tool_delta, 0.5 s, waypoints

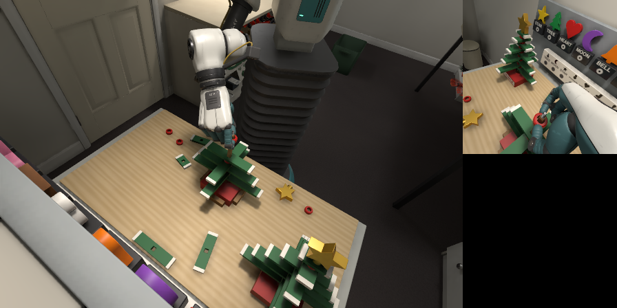R 48 415 388, 37 93 -2, -6 0 -100, 10, tips 18 29 106, 18 63 108, 7 45 62, -10 43 56, -22 42 51. Base. Camera 637, 8 77 64, 99 -11 0

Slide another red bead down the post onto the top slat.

R479500552500500500490t500506497i501491496m500499501r500500500l500500500 B500500500
